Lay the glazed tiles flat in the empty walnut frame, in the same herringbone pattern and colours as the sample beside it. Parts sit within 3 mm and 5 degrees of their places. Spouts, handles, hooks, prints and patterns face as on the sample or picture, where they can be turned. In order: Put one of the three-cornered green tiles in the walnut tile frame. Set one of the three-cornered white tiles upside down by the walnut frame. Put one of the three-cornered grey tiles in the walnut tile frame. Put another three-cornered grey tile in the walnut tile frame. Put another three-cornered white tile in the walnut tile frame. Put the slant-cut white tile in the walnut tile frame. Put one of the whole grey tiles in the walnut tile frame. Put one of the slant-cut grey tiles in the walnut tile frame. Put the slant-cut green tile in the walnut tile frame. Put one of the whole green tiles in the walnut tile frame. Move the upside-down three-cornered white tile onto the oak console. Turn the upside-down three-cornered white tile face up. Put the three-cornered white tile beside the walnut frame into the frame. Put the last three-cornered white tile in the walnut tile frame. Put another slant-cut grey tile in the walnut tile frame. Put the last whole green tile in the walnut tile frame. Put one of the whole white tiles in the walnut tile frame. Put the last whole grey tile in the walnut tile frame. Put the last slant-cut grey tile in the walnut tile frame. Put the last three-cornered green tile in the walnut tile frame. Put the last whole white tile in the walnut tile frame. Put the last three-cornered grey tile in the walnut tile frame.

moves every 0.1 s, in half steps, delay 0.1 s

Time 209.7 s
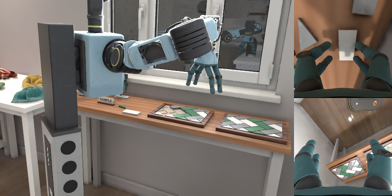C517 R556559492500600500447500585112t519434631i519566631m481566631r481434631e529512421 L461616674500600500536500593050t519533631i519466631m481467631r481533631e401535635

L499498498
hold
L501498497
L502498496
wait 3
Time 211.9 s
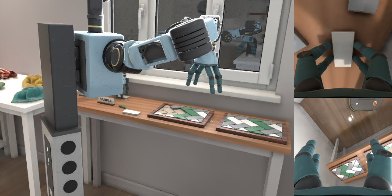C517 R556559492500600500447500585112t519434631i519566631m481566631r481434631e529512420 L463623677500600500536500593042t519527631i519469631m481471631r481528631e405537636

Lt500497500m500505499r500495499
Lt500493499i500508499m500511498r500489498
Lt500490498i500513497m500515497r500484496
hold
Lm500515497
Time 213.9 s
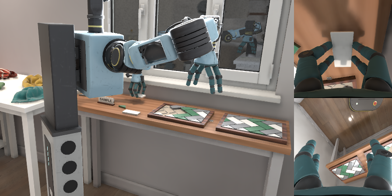C517 R556559492500600500447500585112t519434631i519566631m481566631r481434631e529512420 L495613649505600502565495576039t519526631i519471631m481472631r481527631e421536639

L613498402504530495500
L612498401504530495500
L610498402503530493500
L610498402504530492500
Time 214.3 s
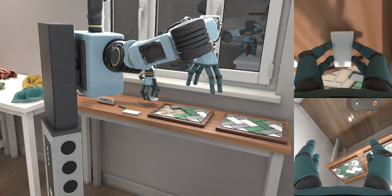C517 R556559492500600500447500585112t519434631i519566631m481566631r481434631e529512420 L515613633508600503577492563039t519526631i519471631m481472631r481527631e439538637

L611498403504530492500e610508462
L611498403506530494500e615502452
L609496405506530494500e609504443
L602496412506530494500
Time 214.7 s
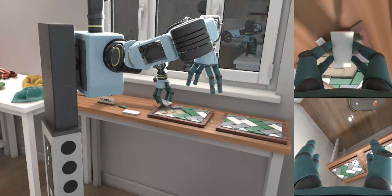C517 R556559492500600500447500585112t519434631i519566631m481566631r481434631e529512420 L535613616512599504587488548039t519526631i519471631m481472631r481527631e458539630

L590496422506528494500
L566496441504524495500
L542496462504518495500
L521498481
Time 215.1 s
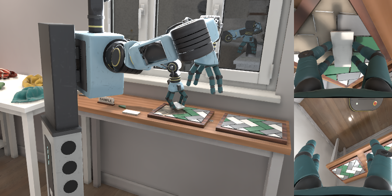C517 R557559491500600500447500585112t519434631i519566631m481566631r481434631e529512420 L550613603515599505593485533039t519526631i519471631m481472631r481527631e470540621

hold
hold
hold
hold
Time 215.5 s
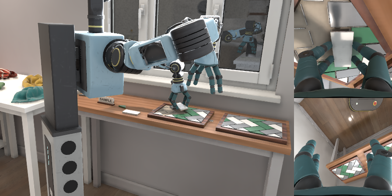C517 R556559491500600500447500585112t519434631i519566631m481566631r481434631e529512420 L552613601516599505594483530039t519526631i519471631m481472631r481527631e471540620

hold
L497498502
L495498503
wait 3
L497506502
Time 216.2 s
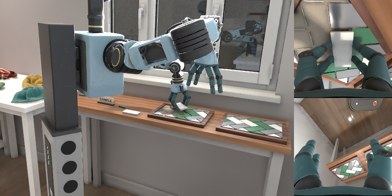C517 R556559491500600500447500585112t519434631i519566631m481566631r481434631e529512420 L551613602516599505594483530039t519526631i519471631m481472631r481527631e471540620

L497516502500502500500
L497522502
L498524501
L497518499
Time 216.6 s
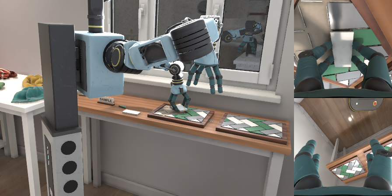C517 R556559491500600500447500585112t519434631i519566631m481566631r481434631e529512420 L551616602516599505594483529039t519526631i519471631m481472631r481527631e471542620

L497514499500500500500
hold
hold
hold
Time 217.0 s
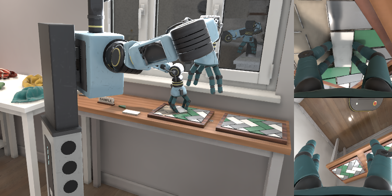C517 R556559491500600500447500585112t519434631i519566631m481566631r481434631e529512420 L551618602516599505594483529040t519527631i519470631m481471631r481528631e472543619

Lt500494499i500510498m500511498r500490498
Lt500498499i500503499m500504499r500497499
Lt500501500i500499500m500499500r500501500
Lt500503500i500497500m500497500r500503500
Lt500505500i500495500m500495500r500505500
Lt500506500i500495500m500495500r500505500
L497500499t500504500i500499500m500498500
